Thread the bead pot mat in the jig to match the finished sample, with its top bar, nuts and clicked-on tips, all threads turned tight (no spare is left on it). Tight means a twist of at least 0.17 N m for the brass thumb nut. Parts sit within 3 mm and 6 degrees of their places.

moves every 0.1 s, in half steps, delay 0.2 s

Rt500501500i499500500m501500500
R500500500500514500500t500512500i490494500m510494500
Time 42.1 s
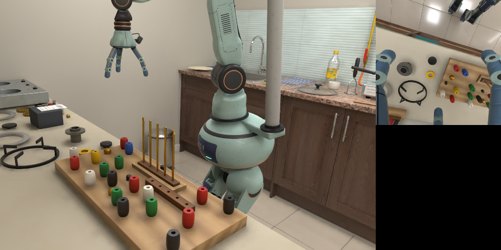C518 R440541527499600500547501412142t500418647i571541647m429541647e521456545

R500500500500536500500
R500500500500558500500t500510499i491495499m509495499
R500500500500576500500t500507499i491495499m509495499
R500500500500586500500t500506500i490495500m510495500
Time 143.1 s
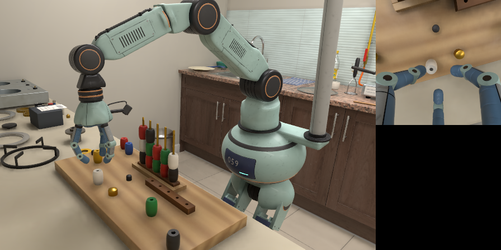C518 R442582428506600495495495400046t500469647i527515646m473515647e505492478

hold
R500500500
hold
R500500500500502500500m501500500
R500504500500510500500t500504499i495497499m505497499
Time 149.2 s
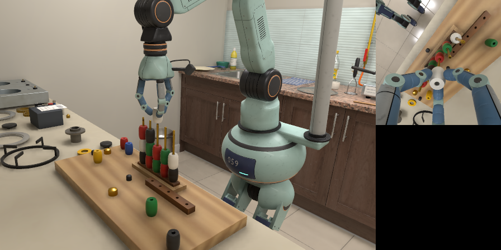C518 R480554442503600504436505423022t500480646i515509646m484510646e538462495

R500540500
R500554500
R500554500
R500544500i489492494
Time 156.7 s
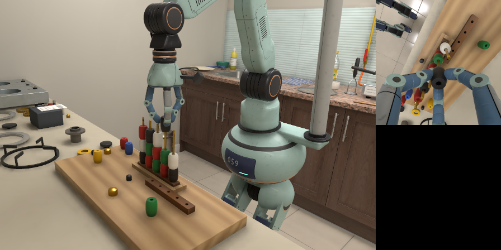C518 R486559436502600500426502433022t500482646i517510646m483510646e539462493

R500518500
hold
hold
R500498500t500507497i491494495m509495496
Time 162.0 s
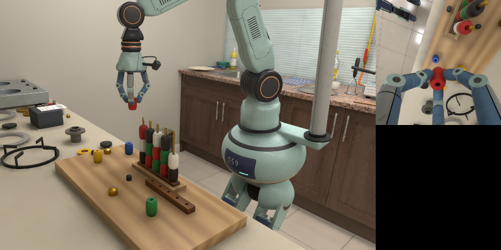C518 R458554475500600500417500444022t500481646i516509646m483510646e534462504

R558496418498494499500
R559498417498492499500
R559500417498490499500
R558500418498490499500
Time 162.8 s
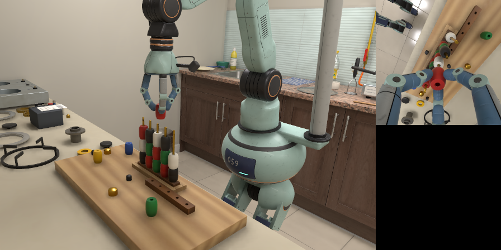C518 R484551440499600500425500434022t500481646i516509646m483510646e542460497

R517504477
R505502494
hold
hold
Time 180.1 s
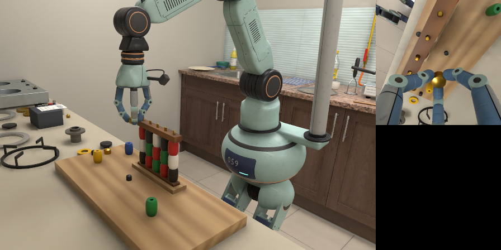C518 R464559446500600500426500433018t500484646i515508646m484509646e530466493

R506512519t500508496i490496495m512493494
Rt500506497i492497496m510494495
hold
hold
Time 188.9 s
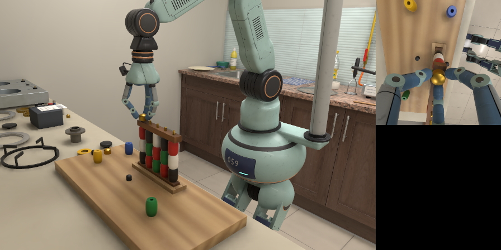C518 R468560456500600500595500532023t500480647i517510646m483510647e535462498

R500502500501592498500t500505498i493496497m508495496
R500502500500606500500t500510495i487494493m513491493
R500502500500608500500t500513493i483492490m516489490
R500502500500610500500i483492491
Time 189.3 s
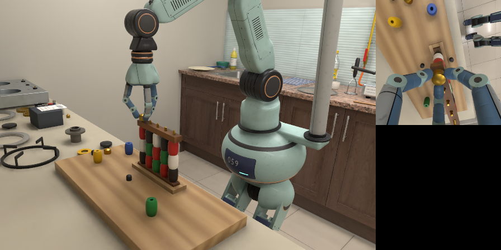C518 R468561456500600500598500482021t500482647i517509647m485510647e534463498

R500502500502608501500i484492492
R500500500502608501500m515490491
R500500500500610500500
R500500500500610500500
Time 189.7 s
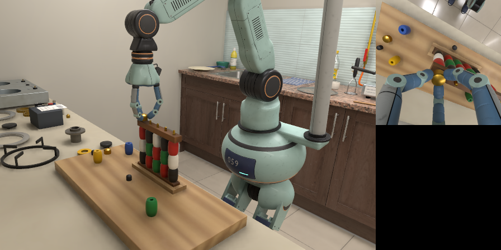C518 R468561456500600500554501416019t500482646i516509646m486509646e534463498

R500500500500610500500
R500500500500608500500
R500500500500608500500
R500500500500608500500
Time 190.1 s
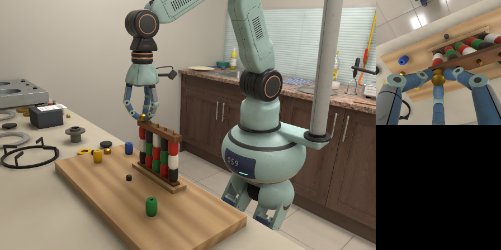C518 R468561456500600500474500403019t500482646i516509646m486509646e534463498

R501500498500610500500m514489492
R501500498500610500500
R500500500500608500500
R500500500500608500500
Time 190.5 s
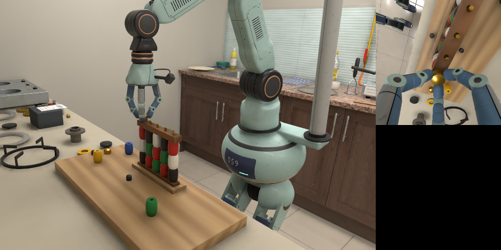C518 R468561456500600500411500454019t500482646i515509646m485508646e534463498

R500500500500608500500
R500500500500610500500
R500500500500608500500
R500500500500610500500
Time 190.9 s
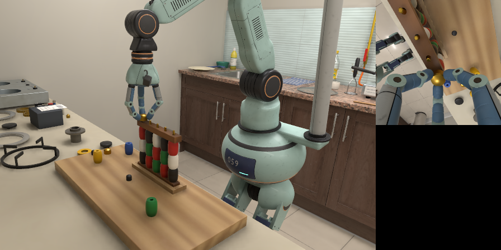C518 R468561456500600500406500533019t500482646i515509646m485508646e534463498

R500500500503608500500
R500500500503608500500
R500500500500610500500
R500500500499606502500
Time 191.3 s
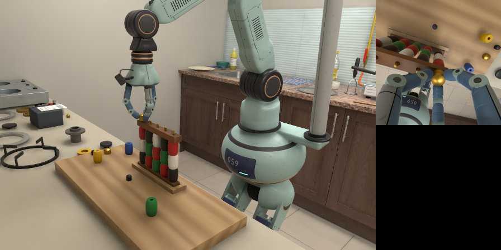C518 R468561456500600501461499592019t500482646i515509646m485508646e534463498

R500500500502608501500
R500500500502608501500
R500500500500602500500
R500498500500562500500i486491492m516491491
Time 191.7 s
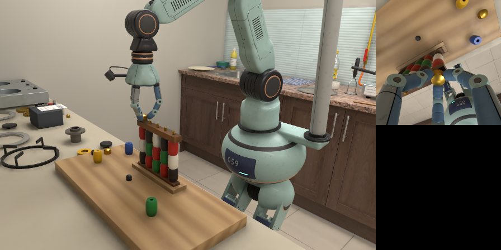C518 R468561456500600500541500591019t500482646i515509646m485508646e534463498

hold
R500500500
R500500500500500500500
hold
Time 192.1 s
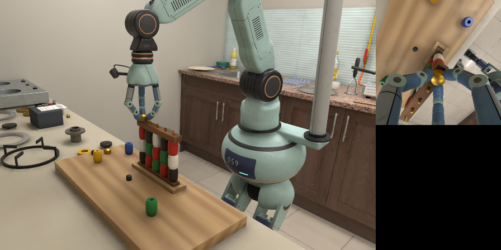C518 R468561456500600500572500570019t500482646i515509646m485508646e534463498

Rt500510496i489494495m512492494
R500498500500498500500t500503498i496498498m504497498
R500498500500488500500t500499500i501500500m499500500
R500500500500454500500t500497500i503501500m497502500
R500500500500418500500t500497500i502501500
R500500500500400500500
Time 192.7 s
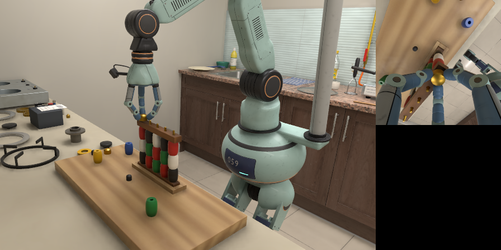C518 R468561456500600500569500572022t500481646i516510646m484508647e534463498

R500500500498398499500t500499500m498502500
R500500500498398499500i501501500
R500498500500396500500t500499500
R500498500500398500500i501501500
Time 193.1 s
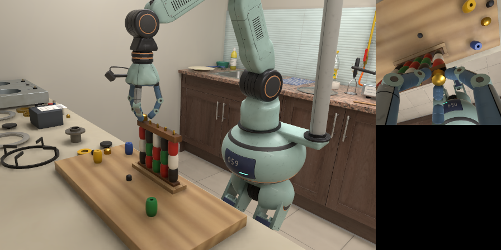C518 R468561456500600500507500600027t500478646i518510646m482510647e534463498

R500500500500396500500
R500502500498398499500
R500500500498396499500
R499500502500398500500
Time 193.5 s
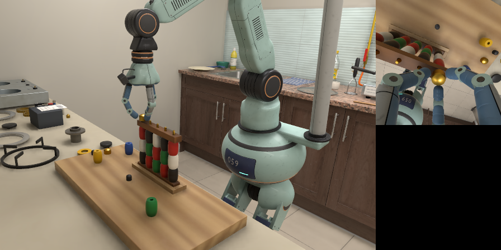C518 R468561456500600501435499576029t500477646i519511646m480512647e535463498

R500500500500398500500
R500500500500396500500
R500500500500398500500
R500500500498396499500
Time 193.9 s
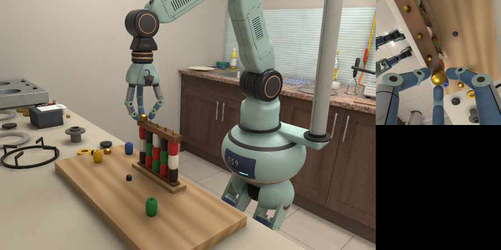C518 R468561456500600500400500508029t500477646i519511646m480512647e534463498

R500500500498396499500
R500500500500398500500
R500500500500398500500
R500500500500398500500
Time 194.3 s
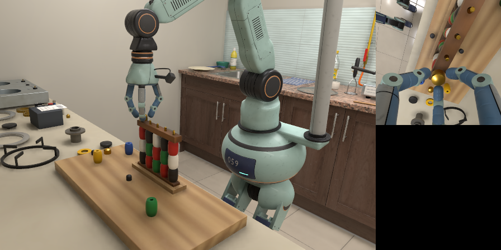C518 R468561456500600500424500436029t500477646i519511646m480512647e534463498

R500500500500398500500
R500500500500398500500
R500500500500398500500
R500500500500396500500
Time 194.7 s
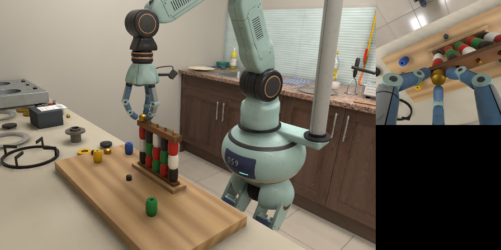C518 R468561456500600500491500400029t500477646i519511646m480512647e534463498

R500500500500398500500
R500500500500398500500
R500500500498398499500
R500500500498396499500
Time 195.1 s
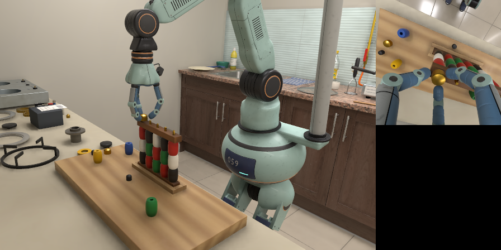C518 R468561456500600500563500423029t500477646i519511646m480512647e534463498

R500500500500398500500
R500500500500398500500
R500500500500406500500
R500500500500440500500
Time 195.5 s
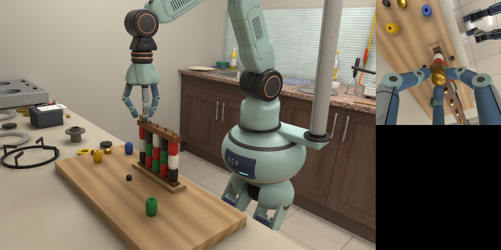C518 R468561456500600500599500489029t500477646i519511646m480512647e534463498

R500500500500478500500
hold
hold
R500500500499504502500t500504501i497498501m505497500
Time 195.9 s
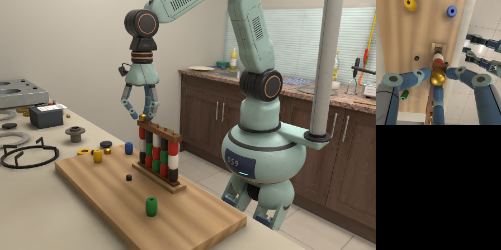C518 R468561456500600501594499535029t500477646i519511646m480512647e534463498

R500500500499506502500
R500500500500512500500t500505500i496497500m505497500
R500500500501524498500t500506500i495497500m501499500
R500502500500558500500t500502499i498499499m502498499
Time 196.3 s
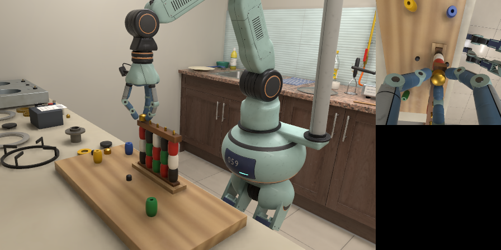C518 R468561456500600500594500533024t500480647i518510647m483510647e535463498

R500502500500592500500t500506497i492496496m508494496
R502502501500606500500t500510495i486493492m514491492
R500500500500608500500t500513493i482492490m518489489
R500500500500610500500t500513494
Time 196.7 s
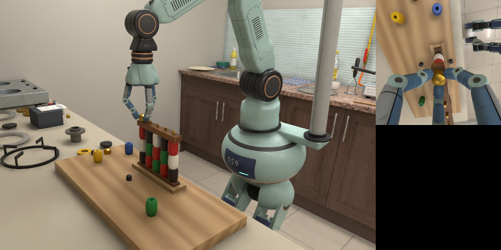C518 R468561456500600500600500492021t500482647i517509647m484510647e534463498

R500500500500608500500m517490490
R500498500502610501500i482493491
R500498500503608500500
R501498498500608500500
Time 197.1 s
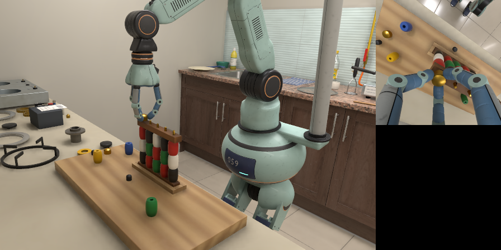C518 R468561456500600500562500421019t500483646i516508646m485509646e534463498

R500498500500608500500
R500498500500608500500
R500500500500610500500
R500498500500610500500i481494491m516490491
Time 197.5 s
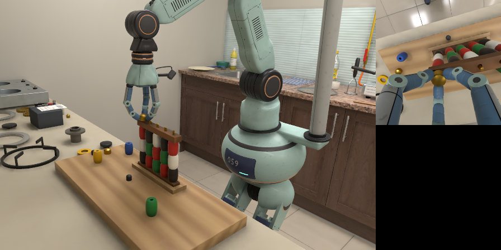C518 R468561456500600500485500401019t500483646i516508646m485509646e534463498

R500498500500610500500
R500498500500608500500
R500498500500610500500
R500498500500608500500
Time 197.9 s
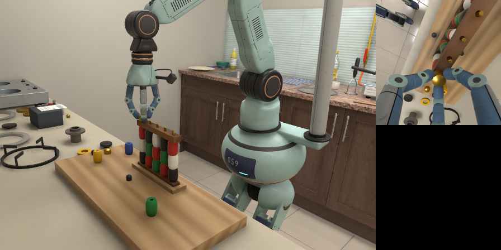C518 R468561456500600500417500444019t500484646i516508647m485509646e534463498

R500498500500608500500
R500498500500608500500
R500498500500610500500t500511495i481494490
R499498502502608501500
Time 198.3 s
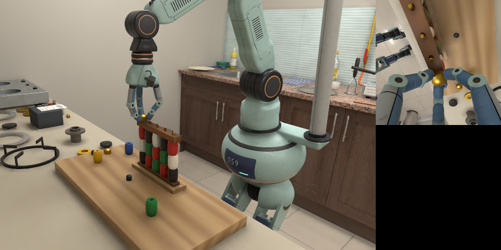C518 R468561456500600500403500522019t500484646i516508647m485509646e534463498

R499498502502610501500
R500498500500608500500
R502498501500608500500
R502498501500608500500
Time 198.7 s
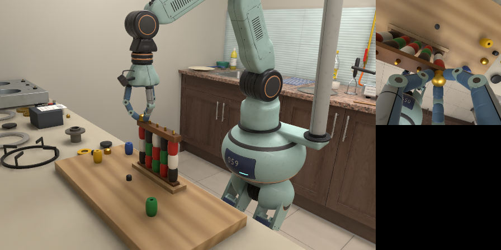C518 R468562456500600501451499587019t500483646i515509646m484509646e534463498

R500498500500608500500
R500498500502608501500
R500498500502602501500
R501498498500564500500i481495490m518491491
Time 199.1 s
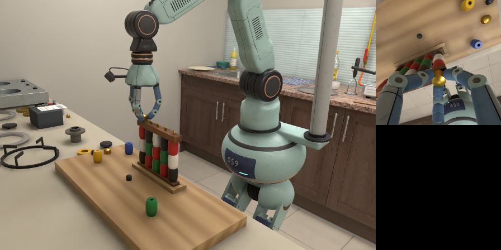C518 R468562456500600500530500595019t500484646i515509646m484509646e534463498

hold
Rt500509496i483496492m515493492
Rt500506497i486497494m513494494
Ri486497493m514493493
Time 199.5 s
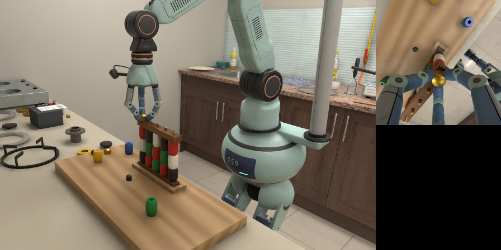C518 R468561456500600500572500570019t500484646i515509646m484509647e534463498

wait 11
Ri485496493m515494492
hold
hold
hold
hold
R500498500500498500500t500503499i492498497m508497497
R500498500500490500500t500499500i499500500m501500500
R502498501500454500500t500498500i502501500m498501500
R502498501500416500500t500496500i503502500m497502500
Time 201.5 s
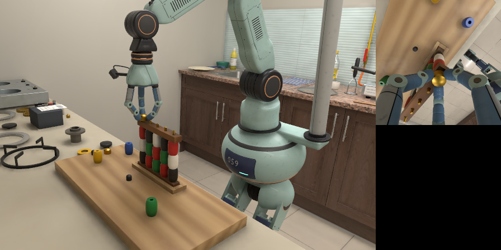C518 R468561456500600500570500571020t500483646i516510647m484510647e534463498

R500498500500402500500
R500500500500398500500
R500500500500396500500t500498500m499501500
R500500500498396499500
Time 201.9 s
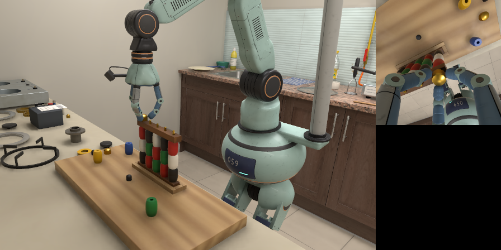C518 R468561456500600500517500598027t500479646i519512647m481511647e534463498

R500500500498396499500i501500500m499500500
R500500500500398500500
R500500500500398500500
R500500500498396499500
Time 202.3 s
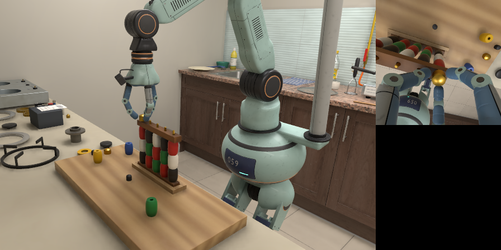C518 R468561456500600500443500582029t500478646i520512647m480512647e534463498

R500500500498396499500
R500500500500398500500
R500500500500396500500
R500500500500396500500
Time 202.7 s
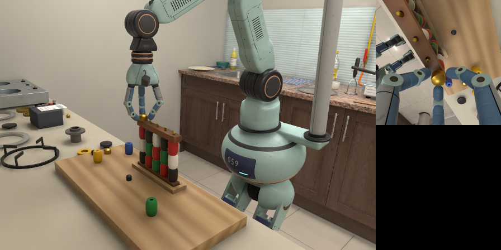C518 R468561456500600500402500518030t500477646i520512647m480512647e534463498

R500500500498398499500
R500500500498398499500
R500500500500398500500
R500500500500398500500
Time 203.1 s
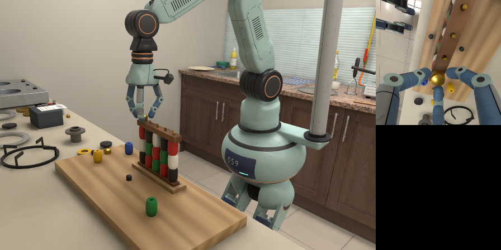C518 R468561456500600500418500443030t500477646i520512647m480512647e534463498

R500500500500398500500
R500500500500398500500
R500500500500398500500
R500500500498398499500
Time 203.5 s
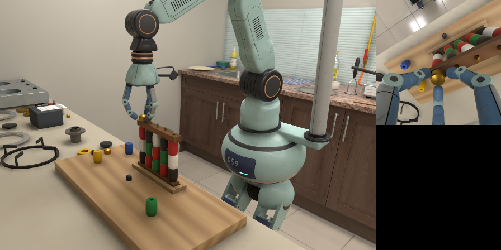C518 R468561456500600500481500402030t500477646i520512647m480512647e534463498

R500500500498398499500
R500500500500398500500
R500500500500400500500
R500500500500398500500
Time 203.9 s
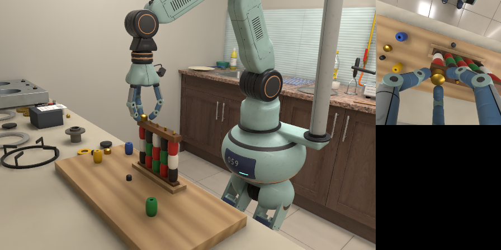C518 R468561456500600500556500417030t500477646i520512647m480512647e534463498

R500500500500396500500
R500500500500398500500
R500500500498396499500
R500500500498406499500
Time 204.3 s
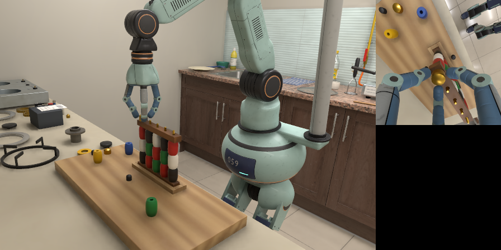C518 R468561456500600501598500480030t500477646i520512647m480512647e534463498

R500500500499442502500
R500500500499480502500
hold
hold
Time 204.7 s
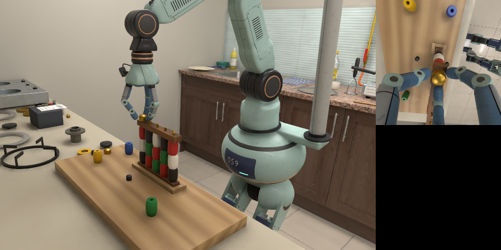C518 R468561456500600500594500534030t500477646i520512647m480512647e534463498

R500500500500502500500t500504501i495497500m505497500
R500500500500506500500
R500500500500512500500t500505500i495497500m505497500
R500500500500524500500t500506499i499499499m505497499
